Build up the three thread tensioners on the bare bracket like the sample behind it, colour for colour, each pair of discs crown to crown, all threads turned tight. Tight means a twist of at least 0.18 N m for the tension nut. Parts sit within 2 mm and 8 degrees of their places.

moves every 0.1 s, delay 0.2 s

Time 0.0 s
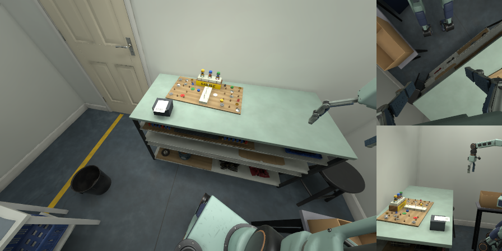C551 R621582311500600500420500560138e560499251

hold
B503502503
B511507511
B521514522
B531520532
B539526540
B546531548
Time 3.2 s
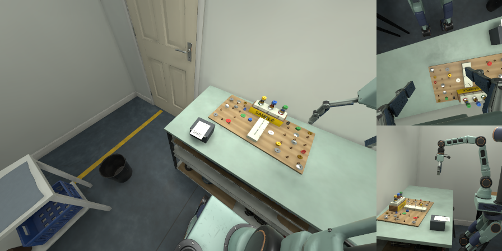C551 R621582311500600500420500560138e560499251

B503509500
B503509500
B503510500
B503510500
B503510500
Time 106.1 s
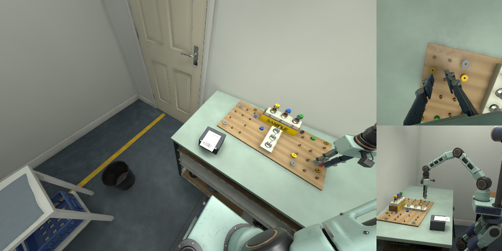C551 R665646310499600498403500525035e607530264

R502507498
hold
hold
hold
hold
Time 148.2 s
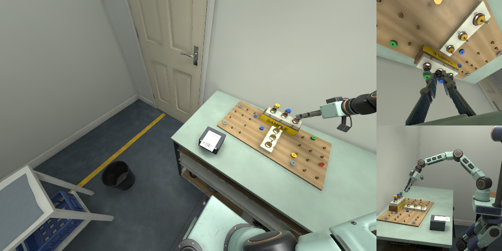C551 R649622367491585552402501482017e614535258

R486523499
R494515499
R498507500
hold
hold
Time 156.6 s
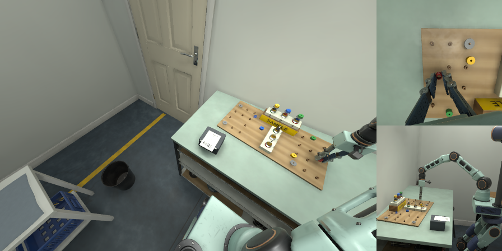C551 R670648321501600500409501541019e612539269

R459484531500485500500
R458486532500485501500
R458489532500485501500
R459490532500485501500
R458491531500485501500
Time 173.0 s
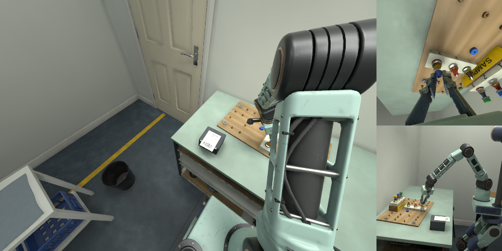C551 R613640342553585494511500599019e543519294

hold
R499500500
hold
R500500500
R501501500
R501504500
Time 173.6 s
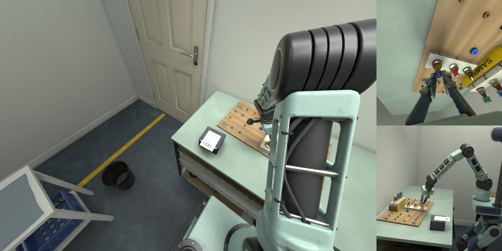C551 R613640342553585494511500599019e543519294

R500506500
R500506500
R500505500
R500505500
R500506500
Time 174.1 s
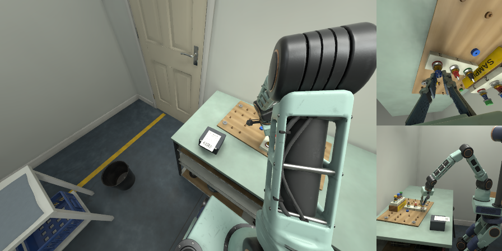C551 R613643342553585494511500599019e543521296

hold
hold
hold
R500500500500500500511
hold
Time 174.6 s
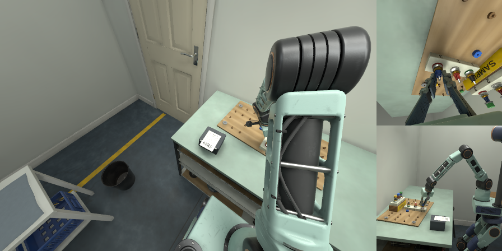C551 R613644342553585494511500599019e543522297

hold
hold
hold
hold
R500489500
R502480498500499502511
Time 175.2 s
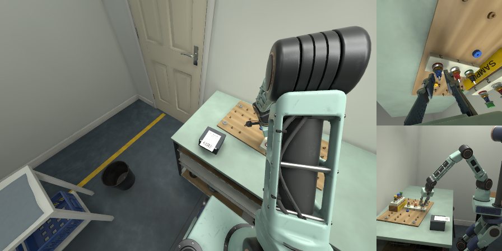C551 R613644342553585494511500599030e543522297

R512482488500497508500
R524491479500496513500
R529499475500495516500
R528504473500494517500
R527508474501494517500
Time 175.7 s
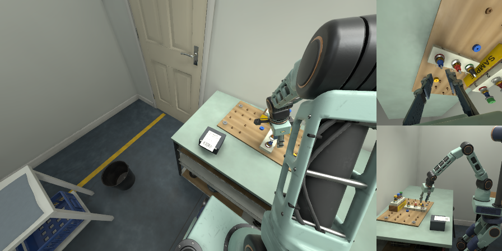C551 R618638337544590496507501600041e552515288

R528511474501494517500
R528515474501494517500
R527518475501495516500
R521519480500496512500
R513518486500497508500
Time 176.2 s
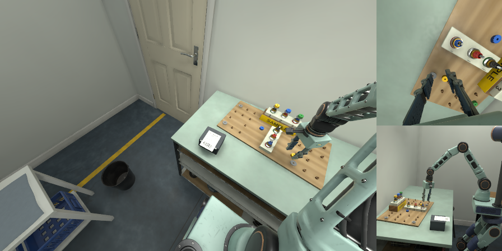C551 R633643323514599499495501600041e580515277

R506513493
R503507498
R500502500500500500500
hold
hold
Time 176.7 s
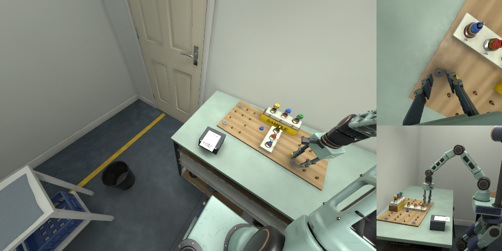C551 R640651317500600500490500600041e592522274

hold
hold
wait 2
R499505500
R499509501
R500509501
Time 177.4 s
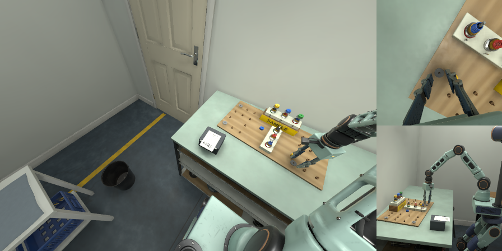C551 R640651317500600500490500600041e593522274

R501506500
R500504499
R500503500
R500501500
hold
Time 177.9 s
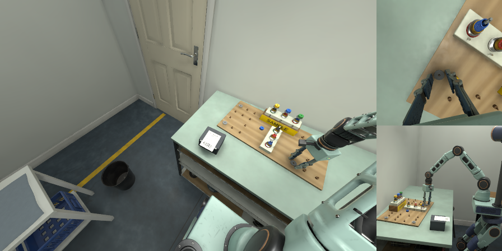C551 R640655317500600500490500600041e594524275

R500500500500500500482
hold
hold
hold
hold
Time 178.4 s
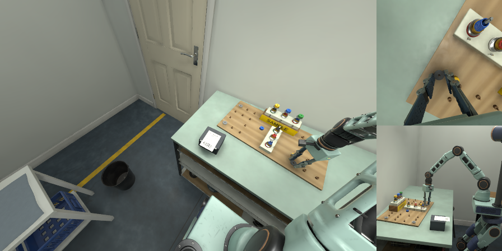C551 R640655317500600500490500600030e594524276

hold
R499490504500500500504
R499481511
R498476527
R497477540
R496479547
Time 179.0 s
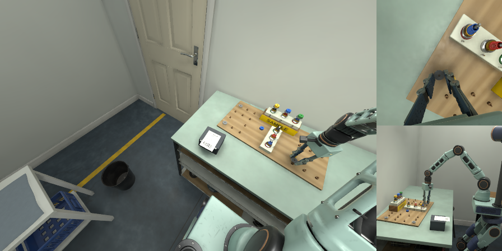C551 R640649321500600500491500600030e593523276

R496480549
R497482549
R497483549
R496486549
R496490548501500500500
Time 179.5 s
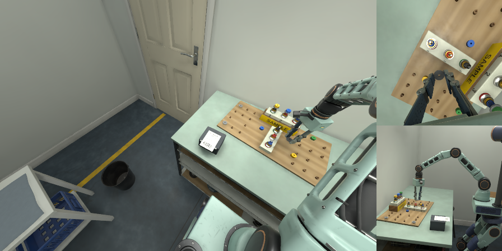C551 R638638347500600499491501600030e589528285

R497498538
R498504526
R500506513
R501504503
hold
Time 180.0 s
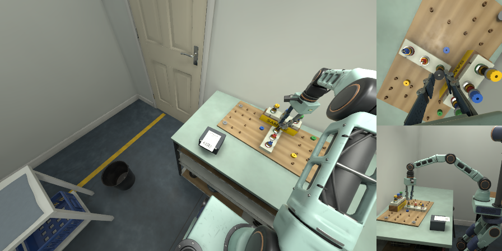C551 R636636367500600499491501600030e589540297

R500500500
hold
hold
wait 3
R500501499
R500503499
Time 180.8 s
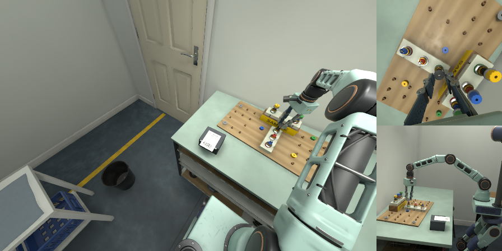C551 R636636367500600500491500600030e589541298

R501504500499500500500
R500505500
R500506500
R500506500
R500506500
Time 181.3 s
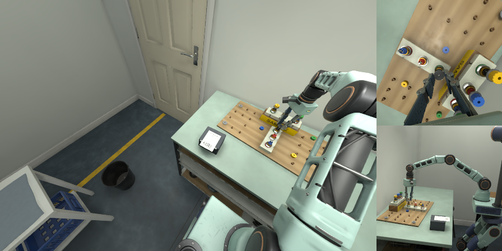C551 R636638367500600499491501600030e590542298

R500506500
hold
R500501500
hold
hold
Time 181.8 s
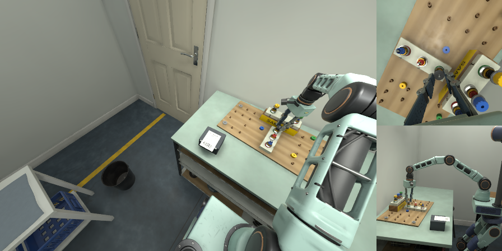C551 R636641367500600499491501600030e590544299

R500500500500500499510
hold
hold
R500500500
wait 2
R493493502
R483488505500499501500
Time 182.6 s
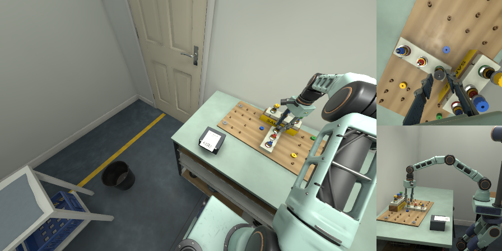C551 R636641367501600499491501600040e590543299

R468490509500498500500
R456496512500497500500
R449499514500496500500
R448502514500496500500
R449505514500496501500
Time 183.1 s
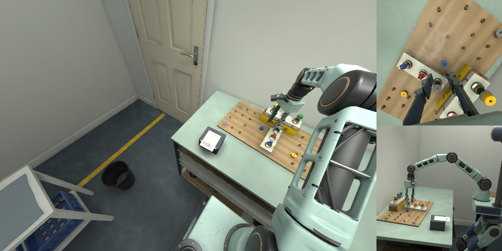C551 R620637371501600499487501599040e583537299

R449505514500496501500
R449506514500496501500
R450507514500496500500e482500507
R450509514500496500500
R449511513500496501500
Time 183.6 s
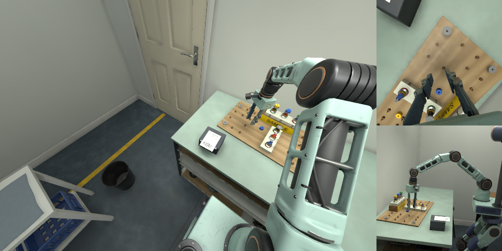C551 R592640378500600500479501598040e570534303

R450512513500496501500
R453514512500497500500
R463515510501497500500
R476515507
R490511503
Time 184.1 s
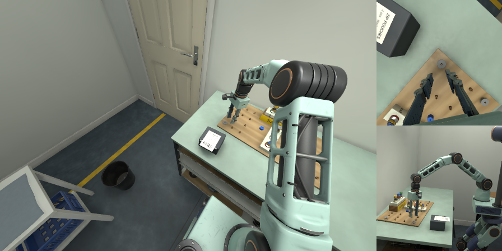C551 R565647385500600499473501596040e559537308

R497506501
hold
hold
hold
hold
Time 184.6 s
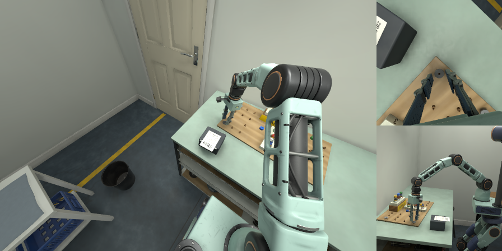C551 R561651386500600500472500596040e556539310

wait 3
R500505500
R500509500499500499500
R501509500
R500506501
R500503501
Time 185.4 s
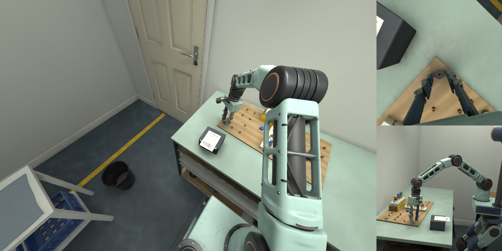C551 R561653386501600499472501596040e556540311

R500502500
hold
R500500500500500500483
hold
hold
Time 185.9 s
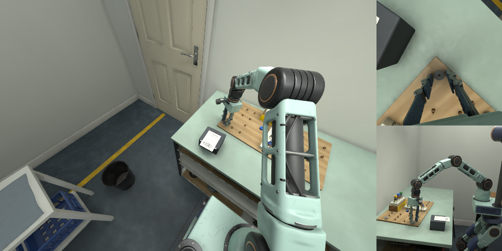C551 R561655386501600499472501596040e555541311

hold
hold
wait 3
R504492498
R510484495
R524481488
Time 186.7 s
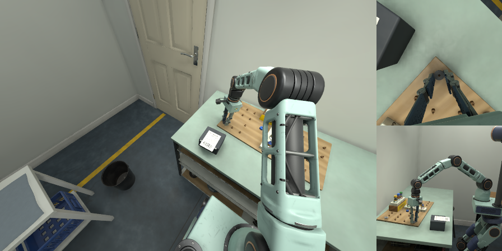C551 R561654386501600499472501596029e555541311

R537483481500500500500
R543485478
R544486478
R543487478
R543488478
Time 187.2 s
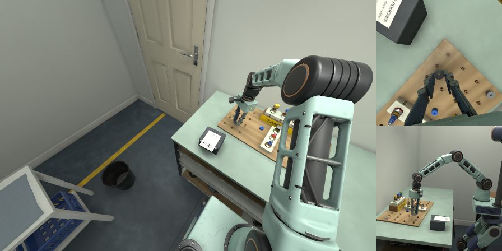C551 R578645378501600500472500596028e562533304

R544489477
R543490478
R544490478
R544490478
R543491478
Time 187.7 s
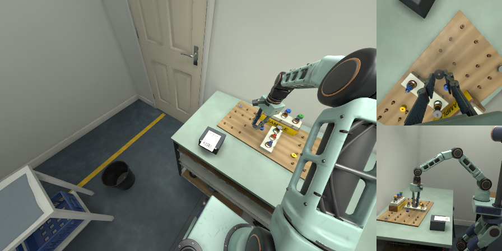C551 R602639366501600500472500596028e573527296

R541493479
R534497482500500500500
R524501488
R512503494
R503503498
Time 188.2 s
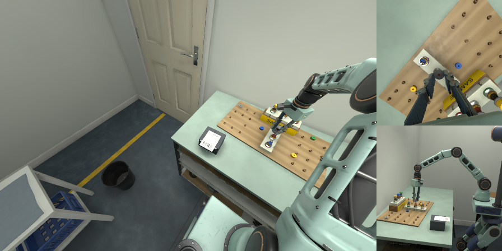C551 R623635355500600500472500596028e582526289

hold
hold
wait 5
R500501500
R500503500
R500505500
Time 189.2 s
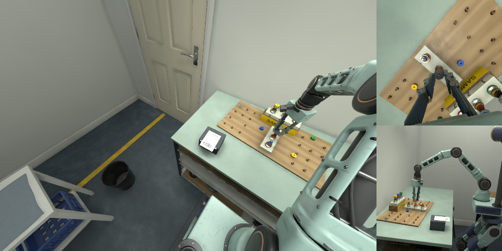C551 R625636354500600500472500596028e583527289

R500505500
R500505500
R500508500
R500500500
hold
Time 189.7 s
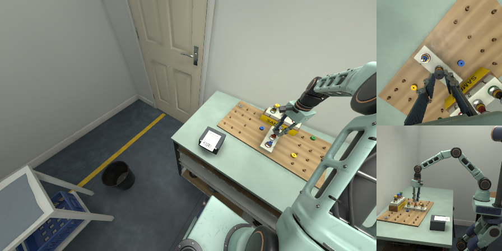C551 R625638355500600500472500596029e584527290

hold
hold
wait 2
R501499501
R501497501
R500498500
